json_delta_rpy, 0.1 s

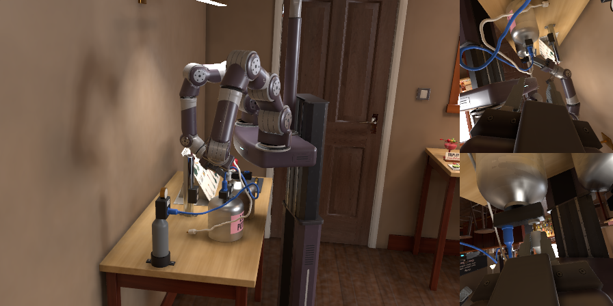R 192 -10 259, -66 47 -59, -58 -82 -1, 19. L 278 265 398, -17 -86 -48, 83 -39 40, 46. Base. Camera 548 1717 865, -20 -94 -28, -98 20 3

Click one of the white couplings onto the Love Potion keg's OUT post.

{"right": {"grip": 0.00}}
